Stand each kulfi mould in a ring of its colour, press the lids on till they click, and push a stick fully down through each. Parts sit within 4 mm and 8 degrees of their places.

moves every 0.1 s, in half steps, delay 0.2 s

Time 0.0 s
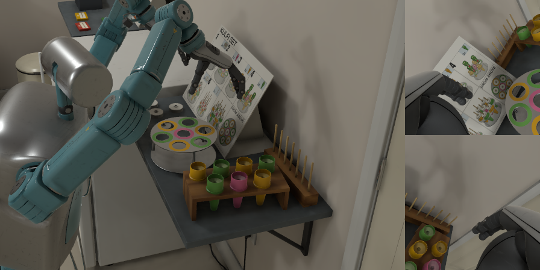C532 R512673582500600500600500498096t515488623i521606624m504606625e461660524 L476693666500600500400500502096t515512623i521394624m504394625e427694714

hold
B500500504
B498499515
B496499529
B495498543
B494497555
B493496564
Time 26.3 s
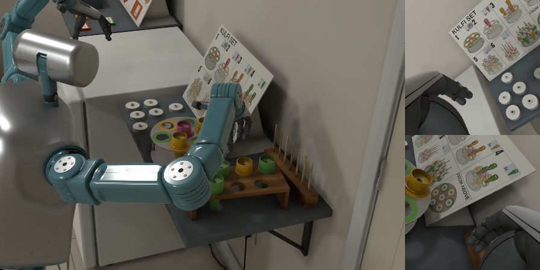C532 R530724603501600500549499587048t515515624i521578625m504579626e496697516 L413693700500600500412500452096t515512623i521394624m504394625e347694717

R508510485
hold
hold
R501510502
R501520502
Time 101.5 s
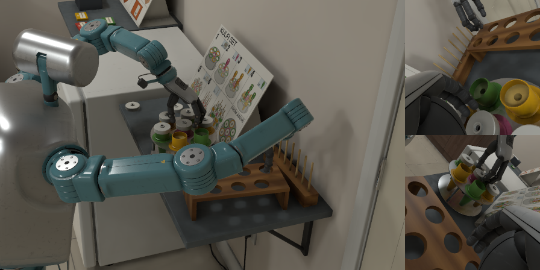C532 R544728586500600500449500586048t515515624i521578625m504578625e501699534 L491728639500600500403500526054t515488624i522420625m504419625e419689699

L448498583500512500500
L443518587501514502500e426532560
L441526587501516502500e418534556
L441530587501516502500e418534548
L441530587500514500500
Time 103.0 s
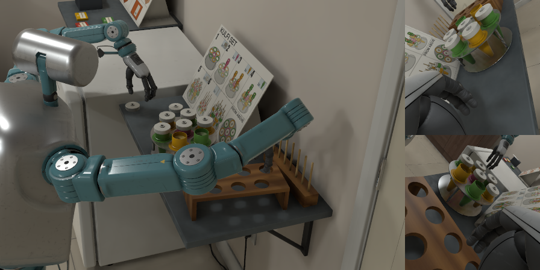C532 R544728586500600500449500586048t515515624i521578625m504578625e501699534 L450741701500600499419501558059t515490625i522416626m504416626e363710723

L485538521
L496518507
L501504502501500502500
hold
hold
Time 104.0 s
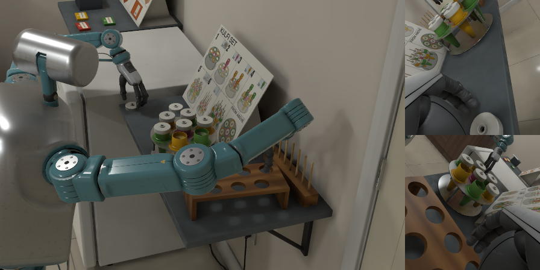C532 R544728586500600500449500586048t515515624i521578625m504578625e501699534 L443754711500600500423500563059t515490625i522416626m504416626e356714723

L500512500i500504500
Lt500497500i500504500m500506500
L500502500t500497500i500505500m500506500
Lt500497500i500505500m500506500
Lt500501500i500506500m500501500
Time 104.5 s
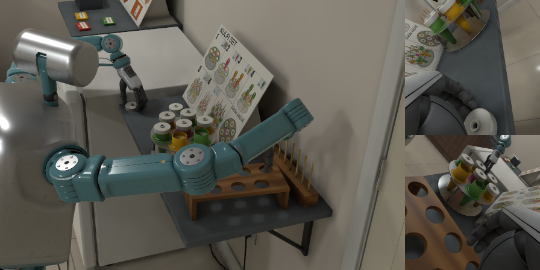C532 R544728586500600500449500586048t515515624i521578625m504578625e501699534 L443757711500600500423500563052t515488625i521420626m505422626e356715723

Li500506499
Li500503499m500500499
Lt500490499i500504499m500504499
Lt501481497i500508498m500507498
Lt502475495i500513497m500509498
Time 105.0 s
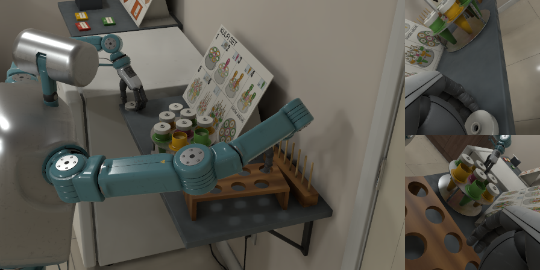C532 R544728586500600500449500586048t515515624i521578625m504578625e501699534 L443757711500600500423500563048t515489625i521427625m504425626e356715723

Li499514497
Lt502477496i499515497m500510498
hold
hold
L500502500
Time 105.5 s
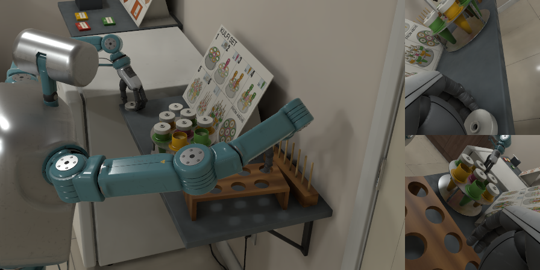C532 R544728586500600500449500586048t515515624i521578625m504578625e501699534 L443758711500600500423500563043t516485624i521427625m504426625e356715722

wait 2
L503474497
L509446489500498500500
L526428468500494500500
L541428445500490500500e543474505
L553434429500488500500e553470504
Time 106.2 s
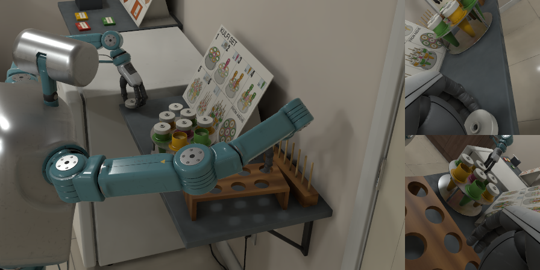C532 R544728586500600500449500586048t515515624i521578625m504578625e501699534 L444752710500600500422500563043t516485624i521427625m504427626e357714723

L558444419500488500500
L561454414500486500500
L563460414499486498500
L563464414499484498500
L565464413500484500500t500476495e580462482
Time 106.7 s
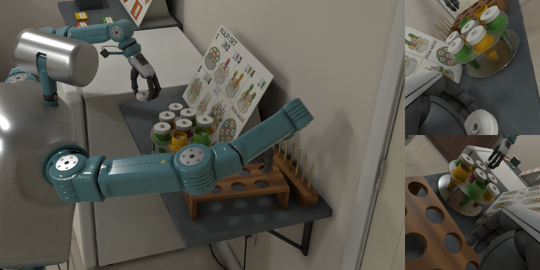C532 R544728586500600500449500586048t515515624i521578625m504578625e501699534 L457736691499600500416499554043t516485624i521427625m504427626e372707723

L564466411500486500500e586454472
L564466411499486498500
L563466414499484498500
L563466414499484498500
L564466411499486498500e581456440
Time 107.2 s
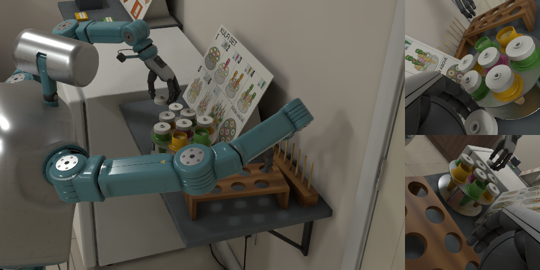C532 R544728586500600500449500586048t515515624i521578625m504578625e501699534 L474727668499600500410499543043t515485624i521427625m504427626e395698717

L564468411499486498500e577458433
L564474411500484500500e575462425
L566482411500484500500e571470420
L565502413499486498500e567482419
L560520419499486498500t502477496m501510497e556496424
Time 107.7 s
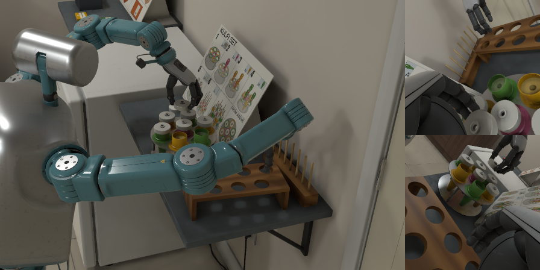C532 R544728586500600500449500586048t515515624i521578625m504578625e501699534 L491719645499600500404499529043t515485624i521427625m504427626e416687701

L541538445499490498500e540506449
L522548473
L508534492
hold
hold
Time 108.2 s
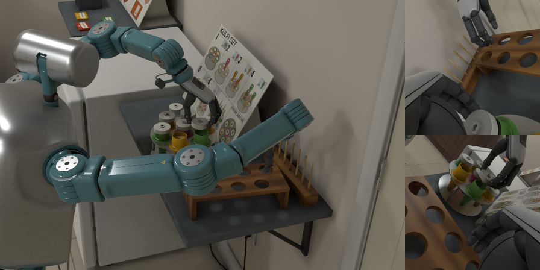C532 R544728586500600500449500586048t515515624i521578625m504578625e501700534 L504724628499600500402499520043t515485624i521428625m504427626e429686685

hold
hold
L502502501503500495500
L504504501504500493500
L504508501
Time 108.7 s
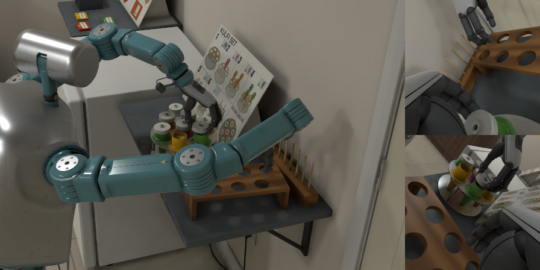C532 R544728586500600500449500586048t515515624i521578625m504578625e501700534 L504726628500600500402500520043t515485624i521428625m504427626e429687685

L502510501
L500516500
L500518500
L500522500t503476496
L500522500
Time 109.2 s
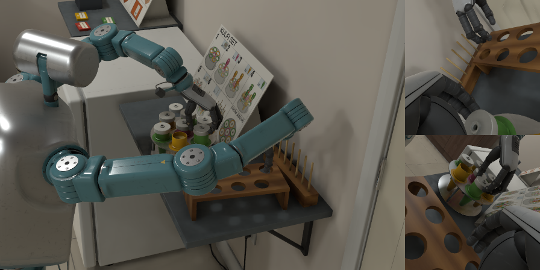C532 R544728586500600500449500586048t515515624i521578625m504578625e501700534 L505729628503600502402503520043t515485624i521428625m504427626e429688685

L500522500
L500524500
L500524500
hold
hold
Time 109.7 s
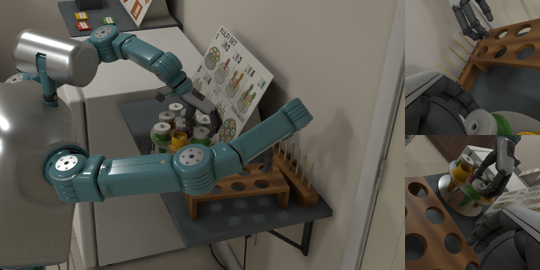C532 R543728586500600500449500586048t515515624i521578625m504578625e501699534 L505732628504600501402504520043t516486625i521428625m504427625e429689686

L500502500
L500486500
L500486500t501476495m500508498
hold
hold
L500498500
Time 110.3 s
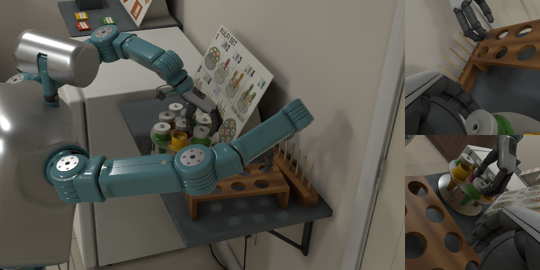C532 R544728586500600500449500586048t515515624i521578625m504578625e501700534 L505730628503600502402503520043t516486625i521428625m504427625e430689686

hold
hold
hold
L500498500
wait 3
L500508500t500488499i500508499m500505499
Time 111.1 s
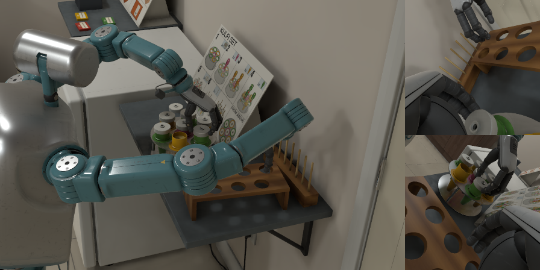C532 R544728586500600500449500586048t515515624i521578625m504578625e501700534 L505730628503600502402503520043t516486625i521428625m504427625e429689686

L500514500t499500500i500501500m500501500
L500512500t500501500i500499500m500499500
Lt500501500i500498500m500498500
Lt501501500i500497500m500497500
Lt500502500i500497500m500497500
Lt500503500i500494500m500494500
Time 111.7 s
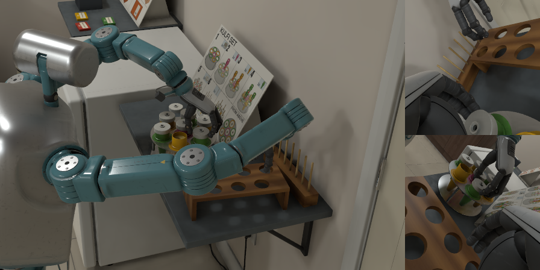C532 R544728586500600500449500586048t515515624i521578625m504578625e501700534 L505731628503600502402503520048t515489625i522426625m504425626e430690686

Lt500501500
Lt500499500
L499486502t500497500
L499460504e493478496
L494440522500506500500e485474506
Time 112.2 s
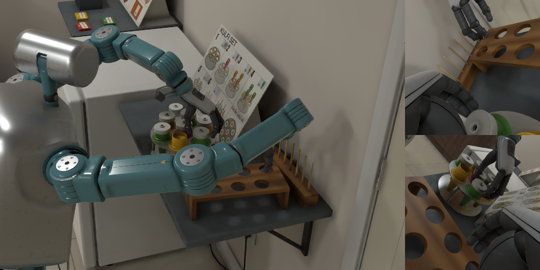C532 R544728586500600500449500586048t515515624i521578625m504578625e501700534 L505731628503600502402503520056t516490625i522420625m504419626e430690686

L484436552501514502500e469480531
L478454583501520502500t499502500i499497500m500497500
L474478599501526502500
L469502604499528502500
L470516606499528502500i500499500
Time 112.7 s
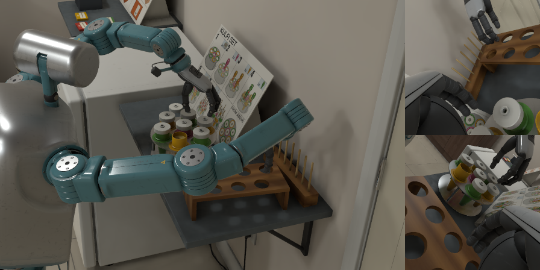C532 R544728586500600500449500586048t515515624i521578625m504578625e501700534 L501718641503600502405502530056t515489625i521418625m504417626e424686692

L471526606501528502500
L471530604501528502500e455538548
L471532604501528502500e456538542
L471530604501528502500e462538534
L471534604501528502500e468532526
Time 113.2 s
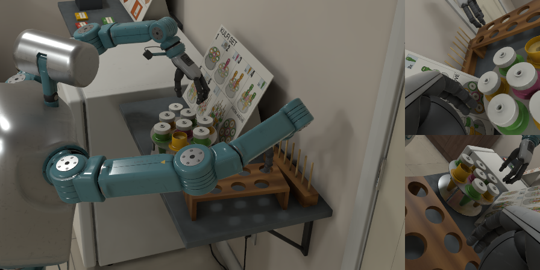C532 R544728586500600500449500586048t515515624i521578625m504578625e501700534 L493724668502600501416501554059t515490625i521417625m504416626e412697708

L472536601501528502500
L472540599501526502500
L473550597501526502500
L475558590501524502500
L477568579501522502500
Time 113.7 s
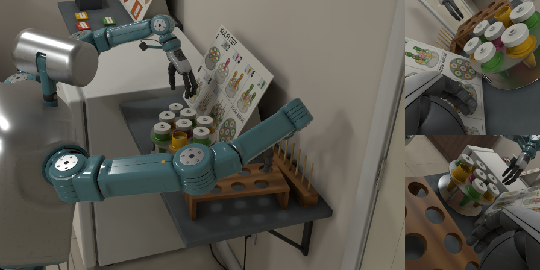C532 R544728586500600500449500586048t515515624i521578625m504578625e501699534 L486733695501600500431501573059t515490625i521417625m504416626e404706715

L484570561502516501500
L491566536502510499500
L496546516
L497522505
hold
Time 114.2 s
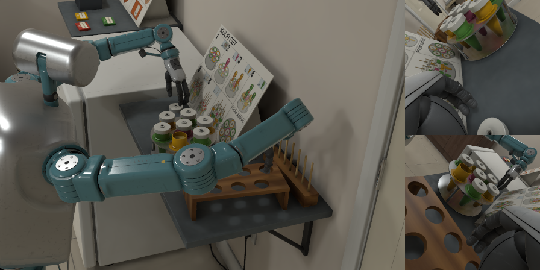C532 R544728586500600500449500586048t515515624i521578625m504578625e501699534 L481750711500600500443501582059t515490625i521417625m504416626e403714715

hold
hold
L501510498e501496502
L501520498
L500524500
L500522500t500498500i500503500m500503500
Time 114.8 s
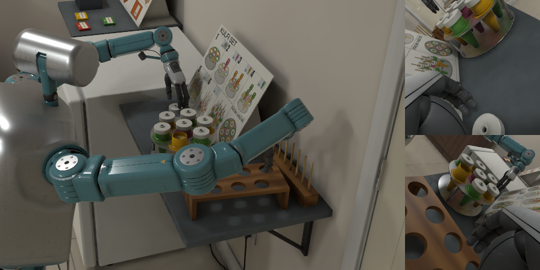C532 R544728586500600500449500586048t515515624i521578625m504578625e501699534 L481752711500600500443500582059t515490625i521417625m504416626e403715716

L500518500t500496500i500505500m500505500
L500512500t500496500m500505500
Lt500496500i500505500m500506500
Lt500496500i500505500m500506500
Lt500496500i500505500m500506500
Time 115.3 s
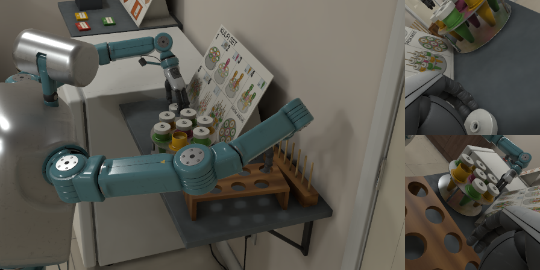C532 R544728586500600500449500586048t515515624i521578625m504578625e501699534 L481757711500600500443500582052t515487625i521421625m504420626e402717716

Lt500500499i500501500m500501500
Lt500491499i500505499m500503499
Lt501482497i500510498m501505498
Lt502476495i500514497m501507497
hold
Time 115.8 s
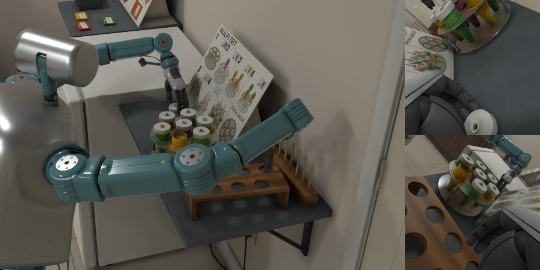C532 R544728586500600500449500586048t515515624i521578625m504578625e501699534 L481757711501600500443500582046t515486624i521424625m504425626e402718716

Lt501477495i499515497m500509498
hold
hold
L500472500
L501442496
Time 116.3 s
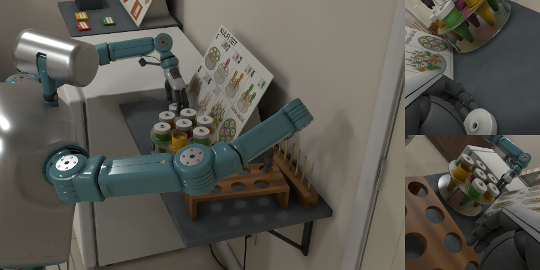C532 R544728586500600500449500586048t515515624i521578625m504578625e501699534 L481758711500600500443500582043t515483624i521425625m504425625e402718716

L501414481500502500500
L502404464501504502500
L505406443501506502500e516452489
L505420422500508500500e514458490
L507438407500508500500e513470488
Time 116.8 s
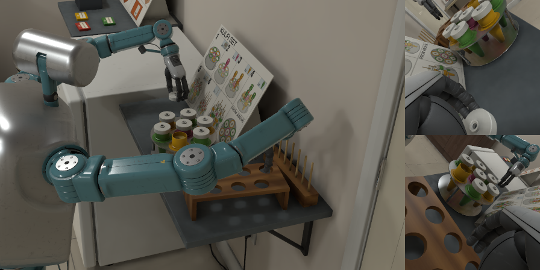C532 R544728586500600500449500586048t515515624i521578625m504578625e501699534 L481742707500600500444500583043t515483624i521425625m504425625e404711715

L509452398498508501500e517478485
L507464392498510501500
L508474388500512500500
L508482388500510500500
L508484388498510501500e532488474
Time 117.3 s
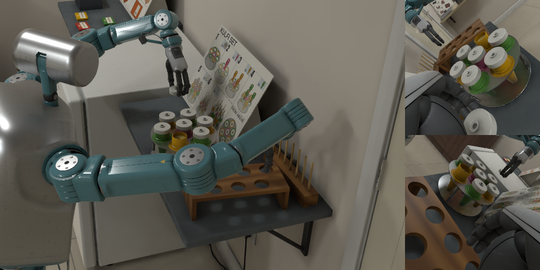C532 R544728586500600500449500586048t515515624i521578625m504578625e501699534 L483726683500600500450500587043t515483624i521425625m504425625e408703711

L508484388498510499500e535482469
L508486388500510500500e541482461
L507486386500510500500e545482454
L509492385498512501500e544484450
L510500387498512499500
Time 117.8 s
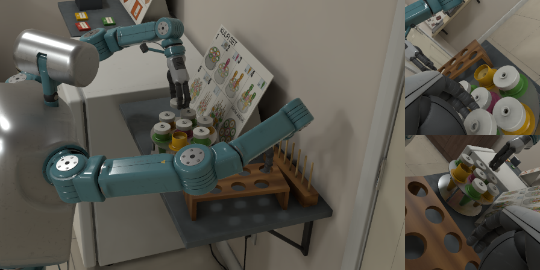C532 R544728586500600500449500586048t515515624i521578625m504578625e501699534 L485722653500600501459499591043t515483624i521425625m504425625e418699703

L507510392499510498500
L504524418500506500500
L502532449498504501500
L502524479
hold
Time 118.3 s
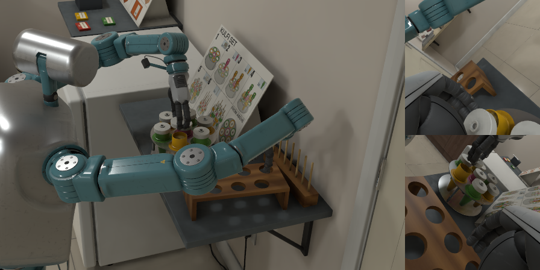C532 R544728586500600500449500586048t515515624i521578625m504578625e501699534 L487723625500600501467499594043t515483624i521425625m504425625e429697691

hold
hold
L502504499
L502510499
L502516499
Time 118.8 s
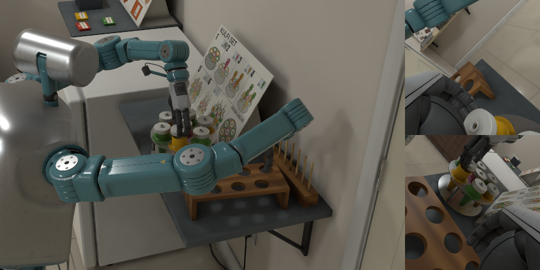C532 R544728586500600500449500586048t515515624i521578625m504578625e501699534 L487726623500600500468500595043t515483624i521425625m504425625e430699690

L500520500
L500524500
L500524500
L500522500
L500524500
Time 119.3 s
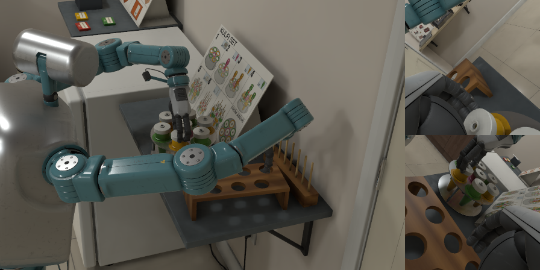C532 R544728586500600500449500586048t515515624i521578625m504578625e501699534 L488731622500600500468500595043t515483624i521425625m504425625e430701690

hold
hold
hold
L501502502e499490498
L501486502
L500484500
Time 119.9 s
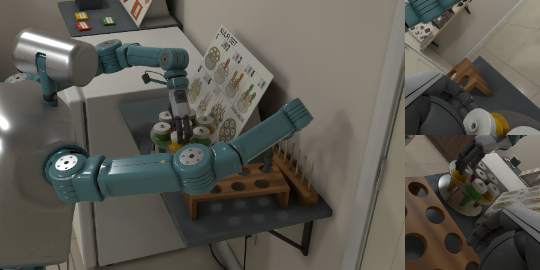C532 R544728586500600500449500586048t515515624i521578625m504578625e501699534 L488732622501600499468501595043t515484624i521426625m504426625e430703691

hold
hold
hold
L501506502t501482497i500511498m501507498
L500512500t500494500i500504500m500502500
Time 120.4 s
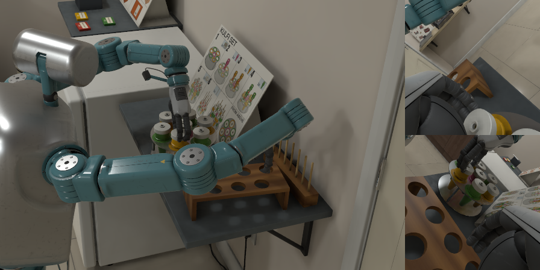C532 R544728586500600500449500586048t515515624i521578625m504578625e501699534 L487730622500600500468500595044t515484624i521426625m504425625e430700690

L500512500t500501500i500499500m500499500
Lt500501500m500499500
Lt500501500i500498500m500498500
Lt500501500i500497500m500497500
Lt500503500i500496500m500496500
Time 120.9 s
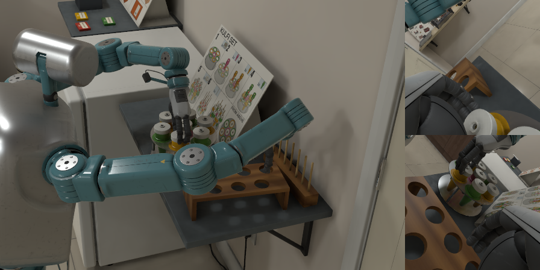C532 R544728586500600500449500586048t515515624i521578625m504578625e501699534 L488731622500600500468500595048t515487624i522424625m504424625e430701691

hold
Lt500501500i500497500m500497500
Ri500502500
Rt500494501i499508502m501490495 Lt500499500
Rt500484501i497517501m501474480
Rt500477499i495519499m502468461
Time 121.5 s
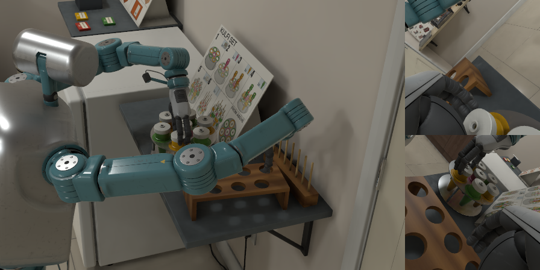C532 R544728586500600500449500586048t515515624i521579625m504578625e501699534 L488731622500600500468500595055t515489624i522419625m504419625e430701691

Rt500480498i495518497m502479458
Rm501492472
Rm500498490
Rm500499496
hold
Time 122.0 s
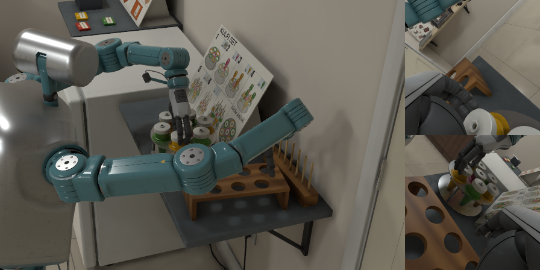C532 R544728586500600500449500586070t515489623i515605624m506544577e501699534 L488731622500600500468500595055t515488624i522419625m504419625e430701691

R504492505500504500500t500509501i500495501 L499486504
R509478516502514499500t500515501i500489501 L498462509
R514472527502524499500t500514499i500488501 L497448532
R518478534502532499500t500511494i500487495 L492450567
R520488540502536499500t500511487i500487487 L487464595
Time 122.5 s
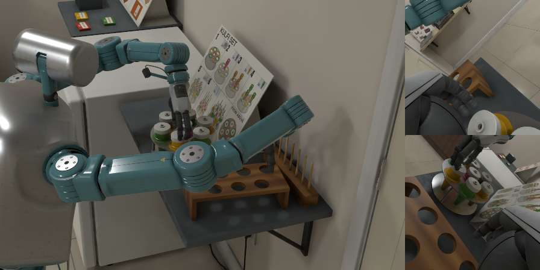C532 R545725588500600501455499589055t515500624i515597625m506543575e501698536 L487726624500600500468500595055t515488624i522419625m504419625e430700690

R520492542502536499500t501510484i501487483 L487480608e461496546
R522494542502536499500t501509488i501490488 L485494610
R522498540502538499500t501511494i501490495 L485500610
R520498540502538499500t501510498i501490499 L485506610
R520500540504536499500t501511499i501489500 L485508610
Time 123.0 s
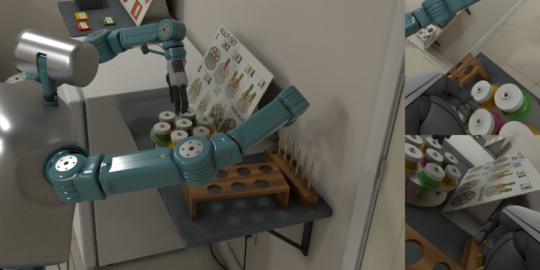C532 R550722599500600502485498599028t516517608i516576608m506543575e501697539 L484720649500600499468501595055t515488624i522419625m504419625e421698700

R522500542504536499500i501495500e498492507 L485510610e466506528
R522502542502538499500t501505500i501496500 L485508610e469500523
R520500540501538498500t500494500i501497499 L485508610
R520502540501536498500t500497499i501493498m500500498 L485512610
R522504542504536499500t500501500i499500500m500501500 L487514608
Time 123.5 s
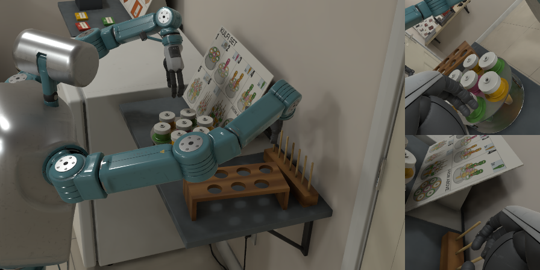C532 R556723609501600503520497598009t517529606i518565608m506543575e500695541 L480722678500600499468501595055t515488624i522419625m504419625e412701709

R522504542504538499500t500503500 L487516608
R522506540502538499500t500504500i499503501 L489518593
R522506540502536499500t500502499i500497499m500500499 L490522569
R519512538502534499500t500501500i500499500m500499500 L495520543
R515518533501530498500i500501500
